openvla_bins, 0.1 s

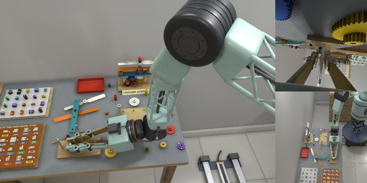R -261 212 898, -96 23 14, 9 77 -63, 21. Base. Camera 879, 1 -63 -78

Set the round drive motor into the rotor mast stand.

128 128 128 128 128 128 50 128 128 128
